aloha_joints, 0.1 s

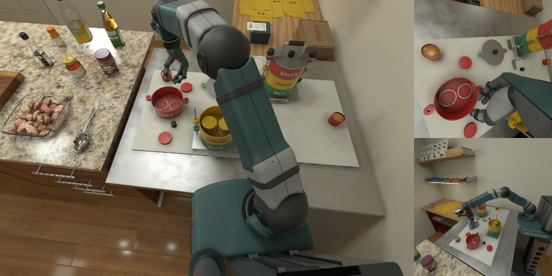R joints -24 48 63 81 93, 588 270 187, -36 50 -79, 17 -80 -58, 19, tips 15 29 124, 24 62 125, 6 63 124. Torso joints 712. Base. Head -4 62. Camera 4 168 764, 46 -3 -88, -7 -100 0
[-0.418, 0.841, 1.098, 1.405, 1.625, 0.20, 0.015, 0.029, 0.124, 0.024, 0.062, 0.125, 0.006, 0.063, 0.124, 0.712, 0.000, 0.000, 0.000, -0.074, 1.086]

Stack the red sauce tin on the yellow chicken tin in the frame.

[-0.415, 0.894, 1.058, 1.288, 1.312, 0.17, 0.015, 0.032, 0.123, 0.024, 0.061, 0.124, 0.006, 0.062, 0.124, 0.712, 0.000, 0.000, 0.000, -0.074, 1.085]
